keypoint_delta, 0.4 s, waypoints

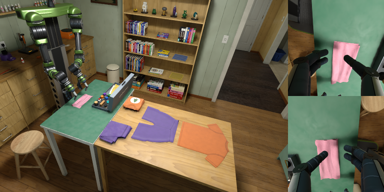R -627 1009 1308, 0 100 0, -95 0 31, 40, tips 0 -29 145, 12 28 147, -12 27 147. L -568 1009 1473, 0 100 0, 94 0 -34, 39, tips 0 28 145, 12 -27 146, -12 -27 146. Base. Camera 1895, 3 58 81, 100 -6 0

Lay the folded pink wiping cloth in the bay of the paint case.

R501567503509500497502502503t500500500i500500500m500500500 L500568501499500499508502498t500500500i500501501m500501501 B500500500
